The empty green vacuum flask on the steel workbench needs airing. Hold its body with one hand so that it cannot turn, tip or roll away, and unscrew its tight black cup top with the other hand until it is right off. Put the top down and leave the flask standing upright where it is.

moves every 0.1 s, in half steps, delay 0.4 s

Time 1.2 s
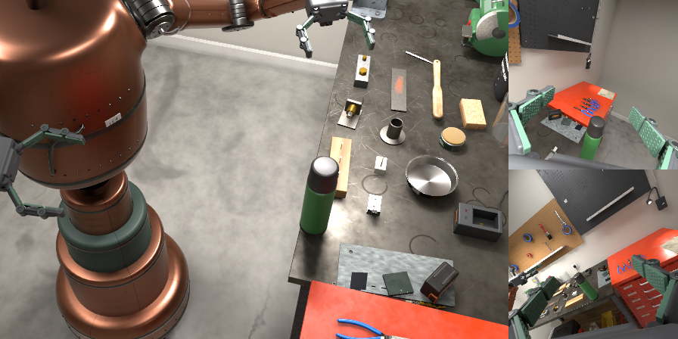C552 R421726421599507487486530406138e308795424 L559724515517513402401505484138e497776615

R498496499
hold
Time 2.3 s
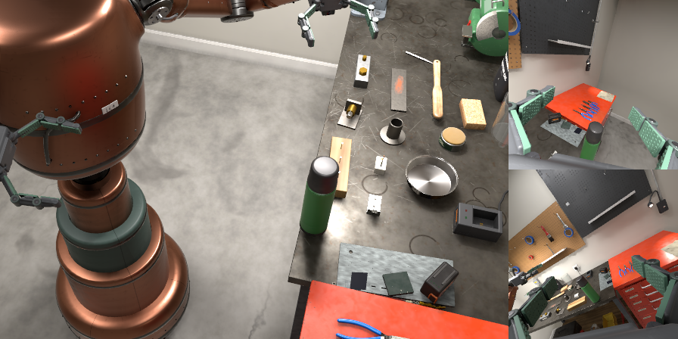C552 R422719421599508488486530406138e304783425 L560717514517513402401505484137e496767615

R589580546493494512500 L490564437542506483500
R591578547495494513500 L490562441545508482500
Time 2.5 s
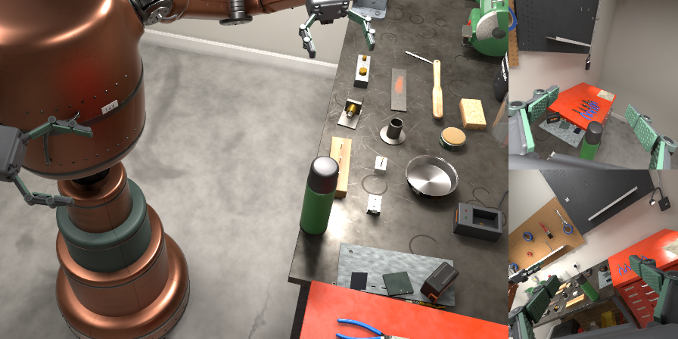C552 R427723424599510488486528405128e307784425 L559722509517514402401505484123e496770613

R591580547495492513500 L490560446545510482500
R592578545495492513500 L491556449544512484500
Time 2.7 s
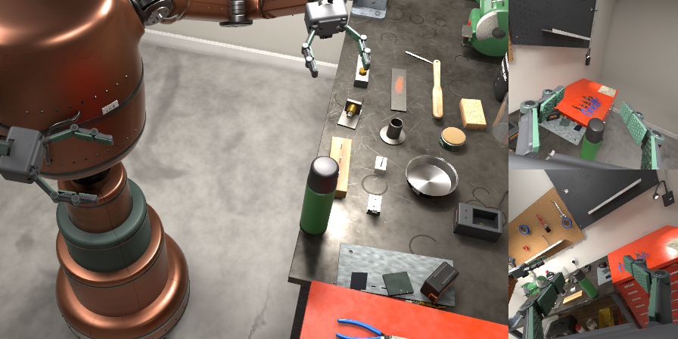C552 R434730427599513489486525404110e312786424 L558729501516519403401509485110e497770612

R590580544493494510500 L493550449544512484500
R590580544493494510500 L492546451543514486500
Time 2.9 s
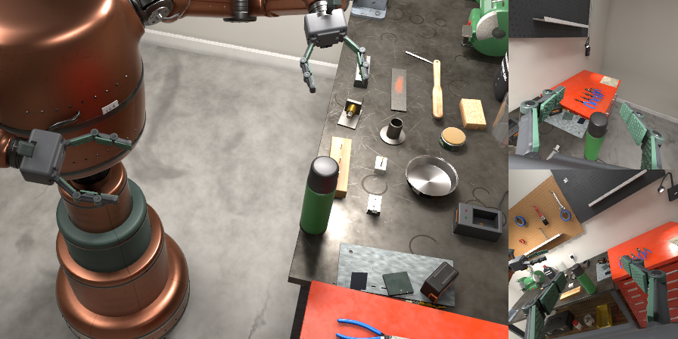C552 R442737431598516491487523403110e318788425 L557735496516529406402516488110e501765613

R590580544493494510500 L491542455543516486500
R592578543493494512500 L491540459543516486500
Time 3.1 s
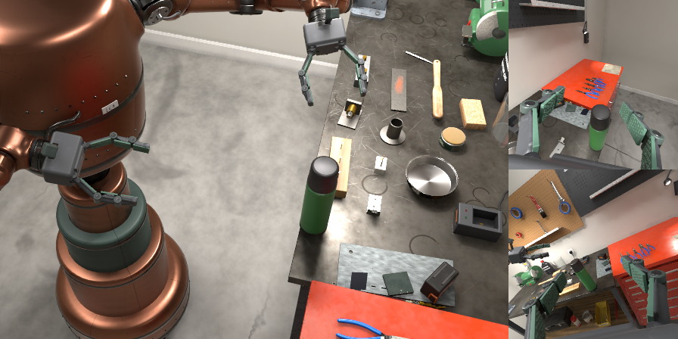C552 R450743435598520492488521403110e324791426 L556740491515541410403522494110e505758612

R593578542493494512500 L492538462542518487500
R593578542495492511500 L493534465541518489500
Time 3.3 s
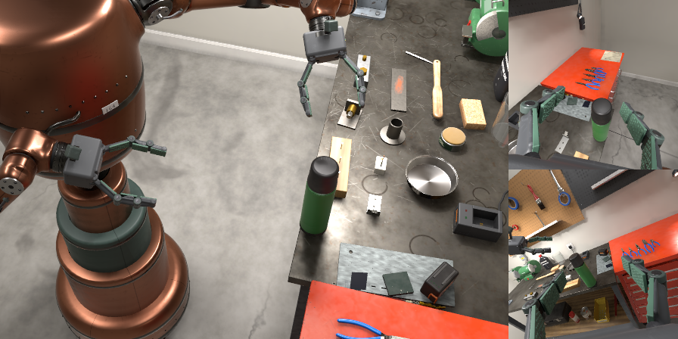C552 R458750439597523494490518402110e330793427 L556745486514552415404527501110e511750611

R588574539495492511500 L495528470539518490500
R583568535494494508500 L494524474538518492500
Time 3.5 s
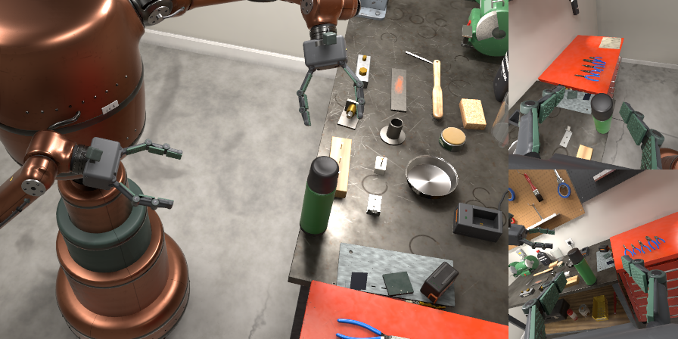C552 R468759444596526495491516402110e339796431 L555750481512564424406531511110e519737606

R577564533494494508500 L496520479534518492500
R574562531494494508500 L498516484533518494500e532470429
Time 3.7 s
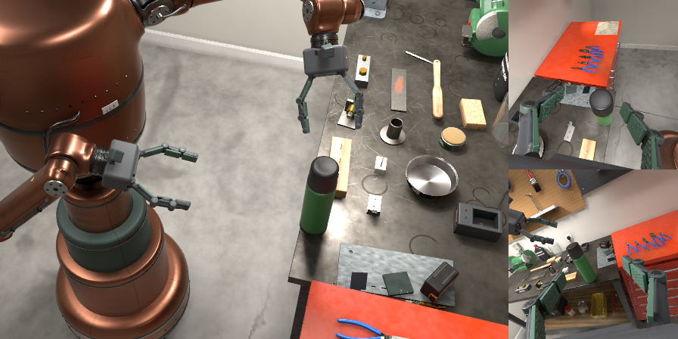C552 R475764447596528496492513401110e343797432 L554753478512571430407533518110e521732603

R573560529496494509500 L498516484530518495500e535526422
R578564531496494509500 L497516481532520496500e537546412
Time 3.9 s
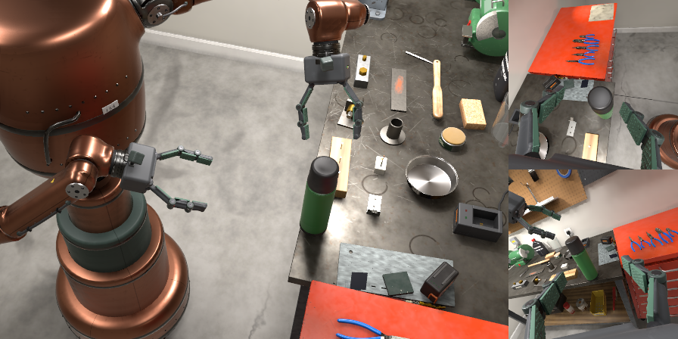C552 R483771450595531498494512401110e348797434 L554755475510579439409533527110e525722598

R589568531493494510500 L495516481536522498500
R595572532493492510500 L494512482540524497500e532518394
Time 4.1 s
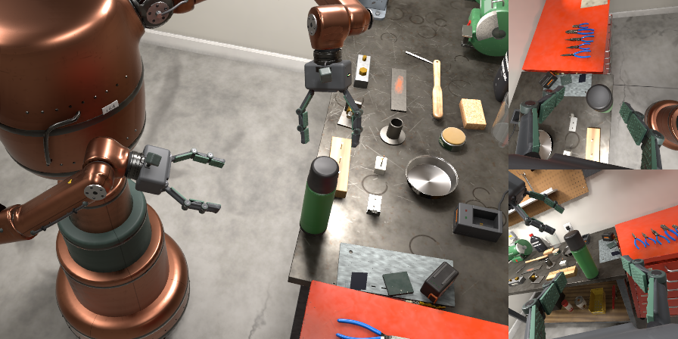C552 R490776453594534499495510401110e353798435 L554757473509585448412531536110e528714592

R597574532493490512500 L494510484542524498500
R599574529493490512500 L497510488541526500500
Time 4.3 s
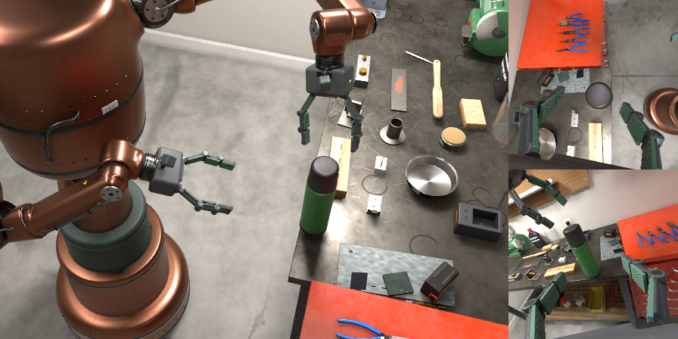C552 R496782456593536500497508400110e358797436 L554759472507589455415529543110e531714586

R599572527493490512500 L496508490539526501500
R589562520493490512500 L498506495533522503500e510498415
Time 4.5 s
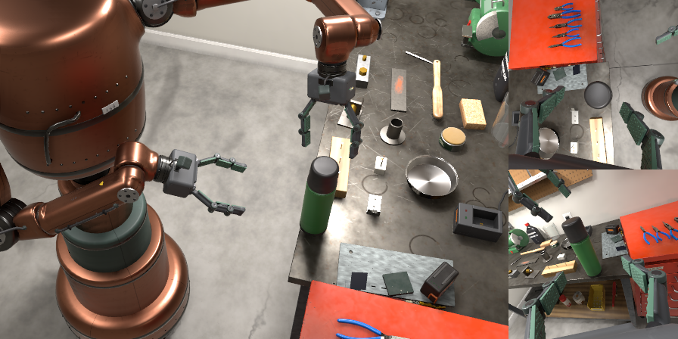C552 R503787459592539501498507400110e364797438 L553760471505593464418525551110e534718577

R571548512493492510500 L497502497527518503500e506484435
R543528505 L496500498517510501500
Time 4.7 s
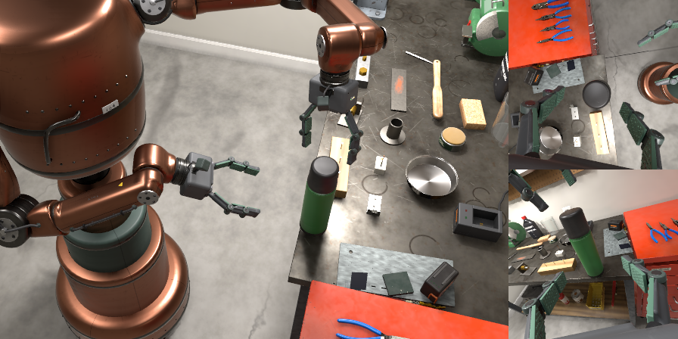C552 R512794462591542503501504400110e371794439 L553761469504597476422518560110e537719568

R519512501498498504500
L497498501
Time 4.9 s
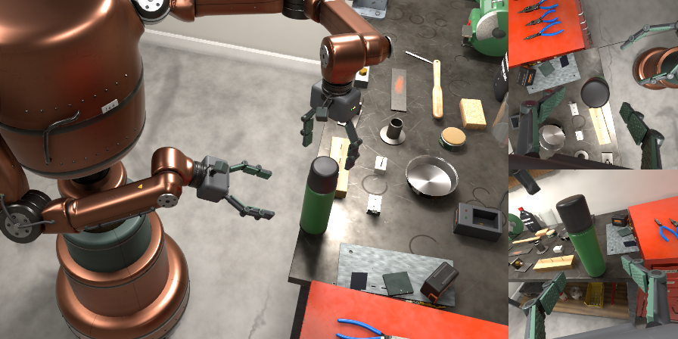C552 R521800464589545505504502400110e379791440 L553762468501599487427510568110e538720559

hold
hold
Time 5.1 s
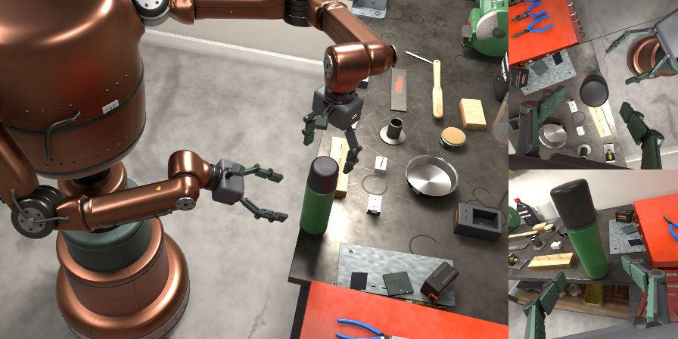C552 R528805466587549506507500400110e386787441 L553763468500600497431502573110e539720553

R523514501 L500522500500516500500
R549530503 L500544500500532500500
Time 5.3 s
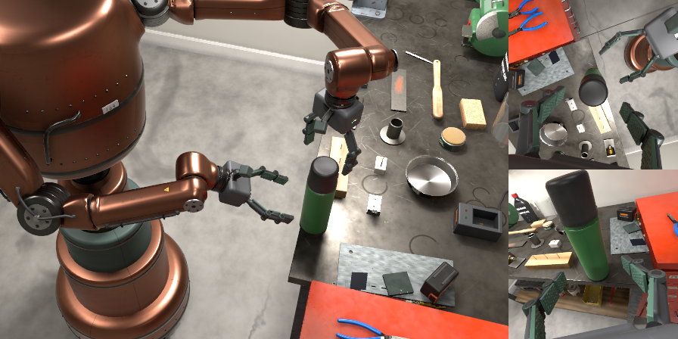C552 R531807466587550506508500400110e389785441 L553763467500600500433500574110e539719550

R573548507 L500564500500544500500
R584554507 L504570502500546500500
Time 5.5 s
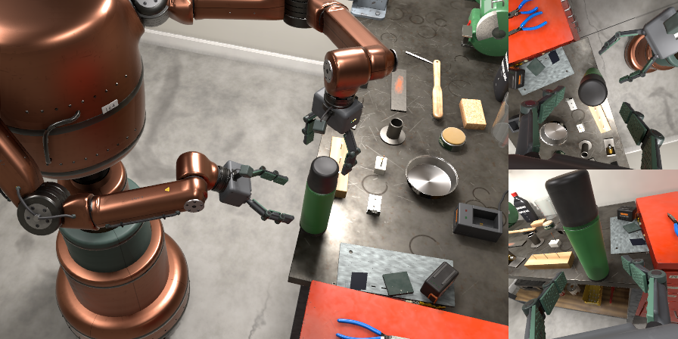C552 R531807466586550507508500400110e389785441 L552763468500600500433500574110e539718551

R580550506500500500500 L502564501500546500500
R568540505501500498478 L498554499500544500478
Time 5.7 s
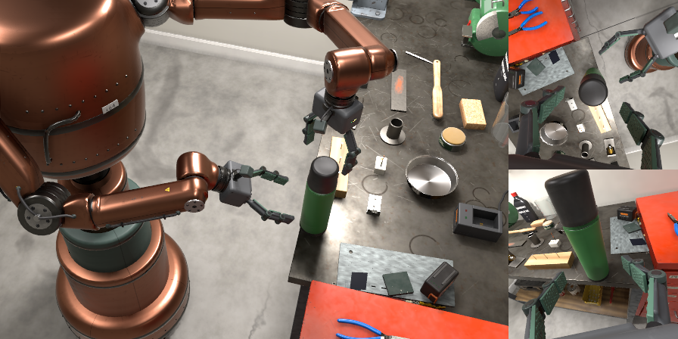C552 R531807466586550506508500400110e389785441 L553763468500600500434500575110e539719551

R549528503 L496538498500530500500
R532520501 L496528498
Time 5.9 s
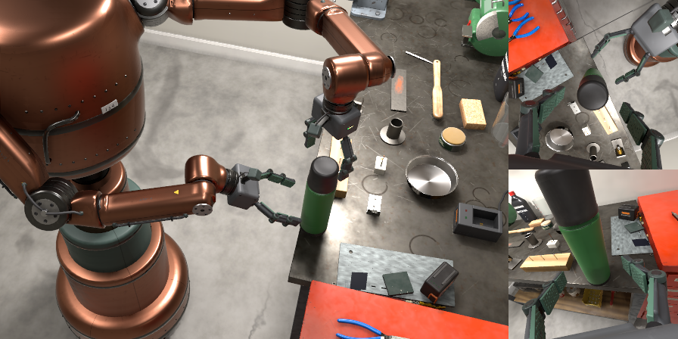C552 R537811466586550507508500400110e395782444 L553769468500600500445500583110e539721551

R518510499 L498516499
hold
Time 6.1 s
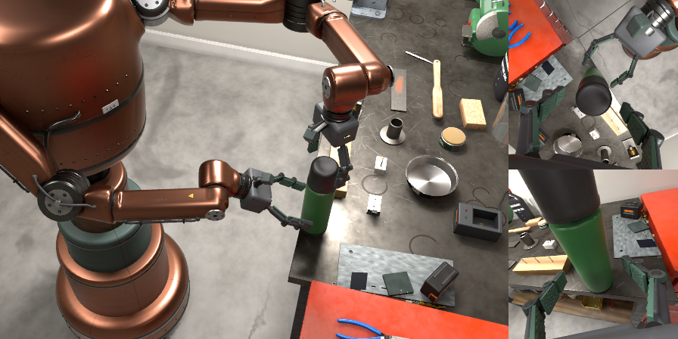C552 R545816467586550507508500400110e402778448 L553775468500600500457500590110e539723552

hold
R498500499500500500460 L497498501498500499460
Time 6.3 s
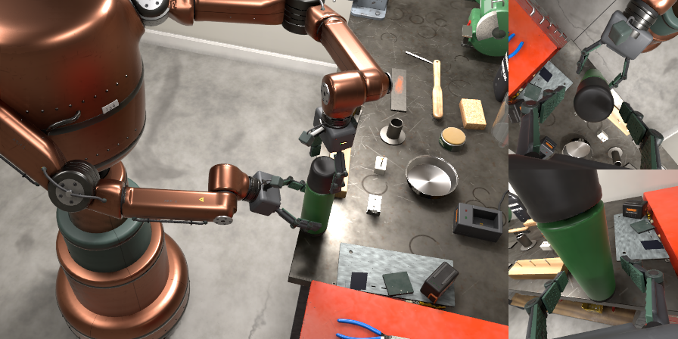C552 R551819468586550508508500400098e409773452 L553780468500600500469500595103e539725552

R500500500500500500460 L499498502500500500460
R500500500500500500460 L499498502500500500460
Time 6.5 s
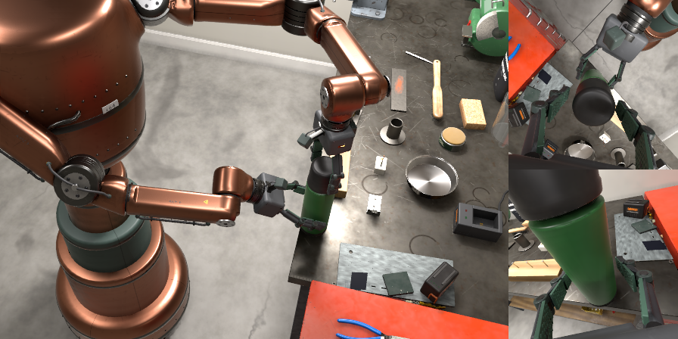C552 R552820468586550507508500400088e409772453 L553781468500600500469500595090e539725552

R500498500500500500460 L500500500500500500460
R498498499500500500460 L498500499500500500460
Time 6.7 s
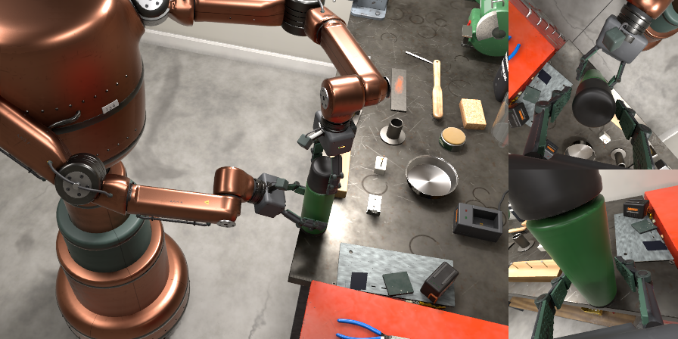C552 R552820467587550507508500400088e410772453 L553781467500600500469500595088e539725552

R498498499500500500490 L498500499500500500490
R498500499500500500490 L498500499500500500490
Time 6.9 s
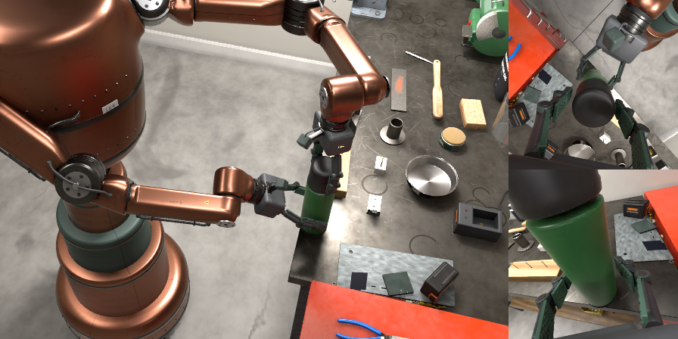C552 R552821467586550507508500400084e410772453 L553781468500600500469500595081e539725553

R498498499500500500490 L498500499500500500490
hold
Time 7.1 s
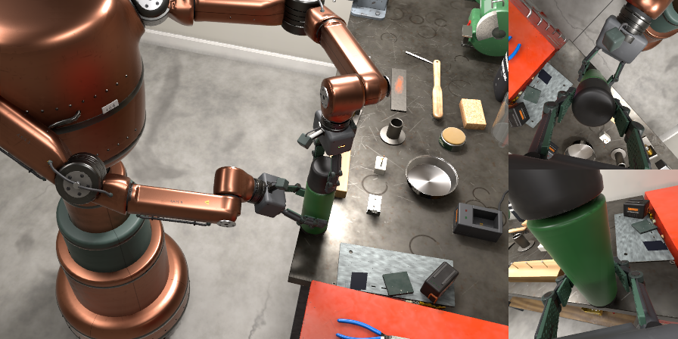C552 R553820468586550507508500400074e410772454 L553781468500600500469500595073e539725553

hold
hold
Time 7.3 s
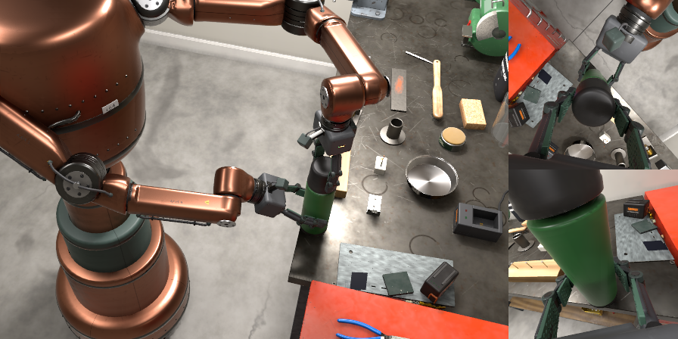C552 R553820468586550507508500400074e410772454 L553781468500600500469500595072e539725553

hold
hold
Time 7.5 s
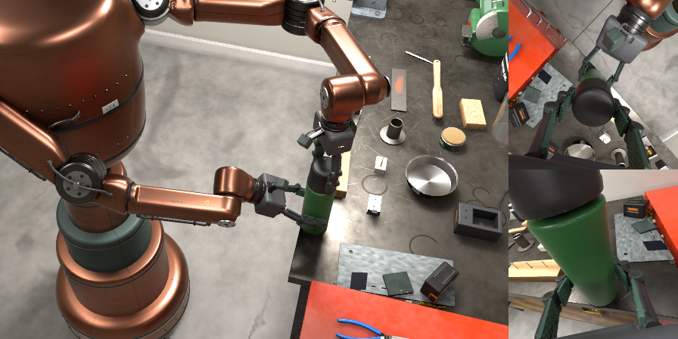C552 R553820468586550507508500400073e410772454 L553781468500600500469500595072e539725553

hold
R498498499
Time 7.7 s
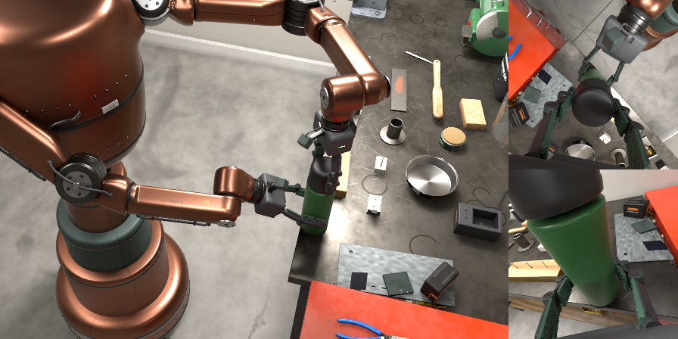C552 R553820468586550507508500400073e410772453 L553781468500600500469500595072e539725552

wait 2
L497500501500484500500
L497500501500466500500
L500500500500440500500
L501500498500414500500
R505498498 L501500498499390497500
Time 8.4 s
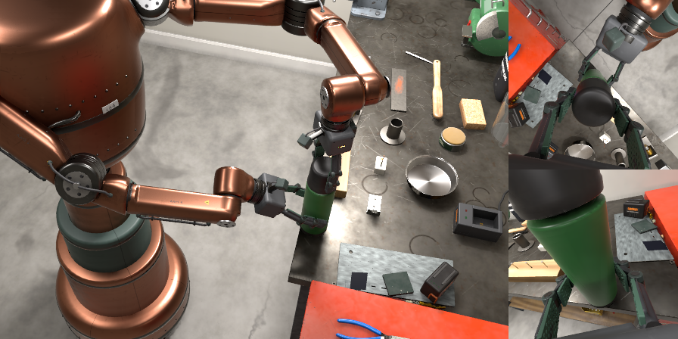C552 R553820468586550507508500400073e410772453 L553781468500600500469500595072e539725552

L503500499499372497500
R505500498500510500500 L503500499499362497500
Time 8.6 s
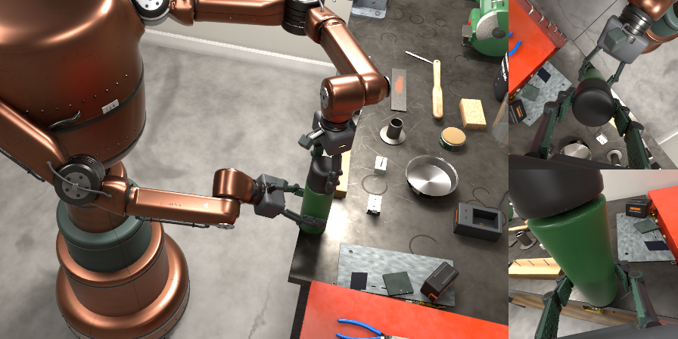C552 R552820468586550510512500401073e409772453 L553781468499600500462499592072e539725553

L503500499497360497500
L500500500497366497500
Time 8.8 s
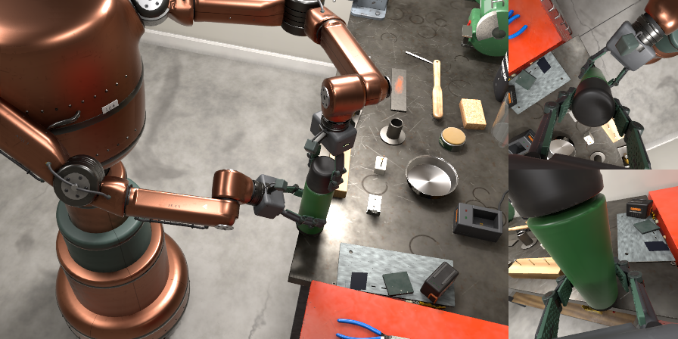C552 R552820468586550511512500401072e409772452 L553781468499600501441499581072e539725552

L501500498497368497500
L503500499500368496500
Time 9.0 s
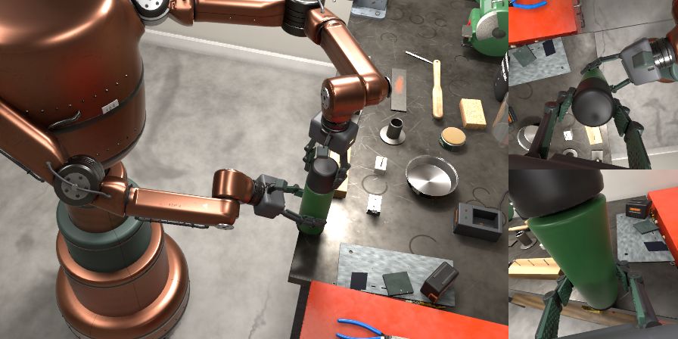C552 R552820467586550509510500401072e409772452 L553781468499600501415498553071e539725552

L503500499500366496500
L502500501500366494500
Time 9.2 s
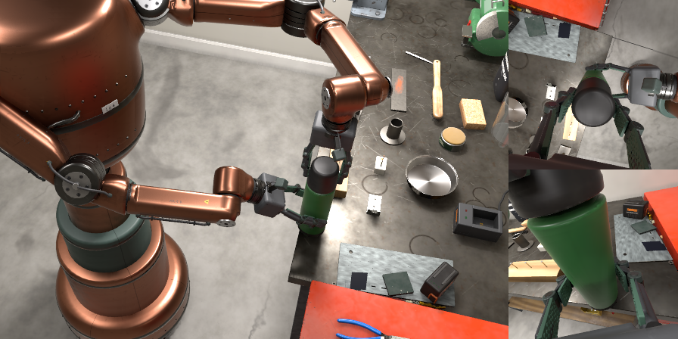C552 R552820467587550507508500400072e410772453 L553781468498600501400498504071e538726552

L502500501500368494500
L504500502502368494500
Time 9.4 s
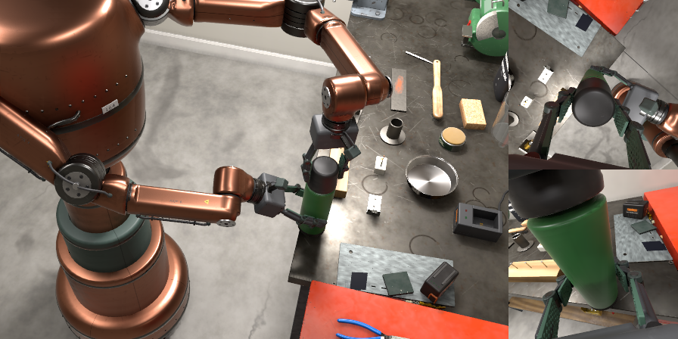C552 R552820467587550507508500400072e410772453 L552781468498600500403498475071e538726552

L504500502503368497500
L504500502503366497500
